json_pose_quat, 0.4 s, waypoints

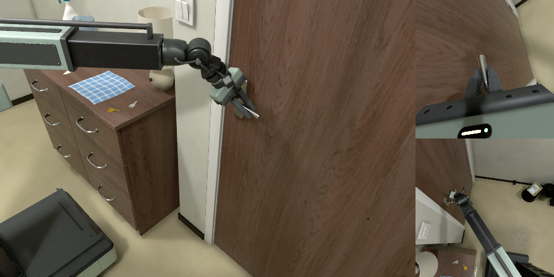R 663 -657 1013, 47 -43 -77, -85 1 -53, 16. Camera -27 -1097 1572, 57 51 -64, 68 -73 3
{"arm": {"position": [0.663, -0.657, 1.013], "rotation": [0.041, -0.615, 0.711, -0.339], "gripper": 0.016}}

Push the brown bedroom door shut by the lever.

{"arm": {"position": [0.667, -0.658, 1.015], "rotation": [0.024, -0.615, 0.708, -0.347], "gripper": 0.042}}
